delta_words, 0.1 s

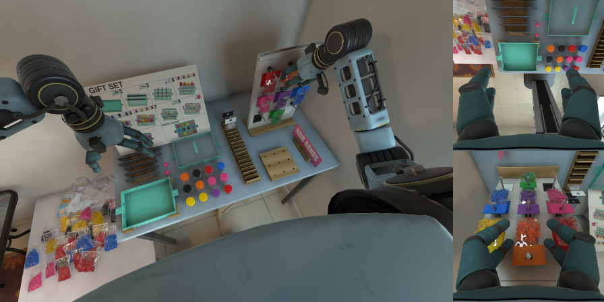R 232 417 521, -16 87 47, -95 0 -32, 56, tips 19 -36 131, 19 36 131, -19 36 131, -19 -35 131. L -264 410 224, 0 100 0, 95 0 32, 112, tips 19 66 131, 19 -66 131, -19 -66 131, -19 66 131. Base. Camera 722, 0 87 50, 100 0 0

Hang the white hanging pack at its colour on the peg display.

R right 1 near 2 open 1t500500500i500500500m500501500r500499500 L tipaway 0 B500500500
